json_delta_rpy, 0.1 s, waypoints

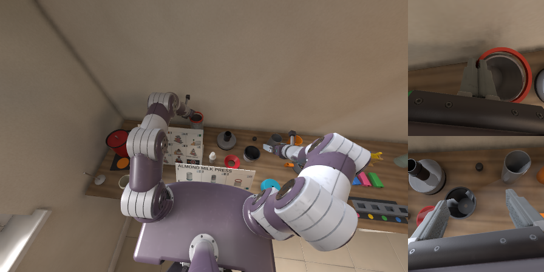R 434 -358 254, 63 11 -77, 18 -98 0, 94. L 670 172 216, 60 -10 -80, -30 -95 -11, 5. Base. Camera 13 6 951, 54 6 -84, 10 -99 0

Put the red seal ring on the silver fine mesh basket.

{"right": {"position": {"x": -0.3, "y": 0.8, "z": 0.3}, "rotation": {"roll": -0.2, "pitch": 0.2, "yaw": 0.0}}, "left": {"position": {"x": -3.5, "y": -0.2, "z": -11.3}, "rotation": {"roll": -0.5, "pitch": 0.3, "yaw": 0.0}, "grip": 0.00}, "base": {"forward": -0.1, "left": 0.0, "turn_left": 0.0}}
